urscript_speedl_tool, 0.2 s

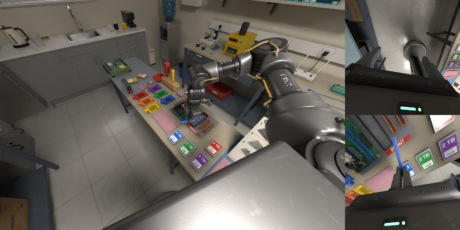R 107 547 419, 0 100 0, 31 -1 -95, 5. L -550 266 154, 0 100 0, 92 0 39, 110. Base. Camera 702, 0 77 64, 100 0 0

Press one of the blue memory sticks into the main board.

speedl(in_tool([0.000, 0.000, 0.000, 0.00, 0.00, 0.00]), a=5) # right
rq_move(255) # right
speedl(in_tool([0.004, 0.004, 0.000, 0.00, 0.00, 0.00]), a=5) # left
rq_move(0) # left
set_base([0.115, 0.002, 0.21])
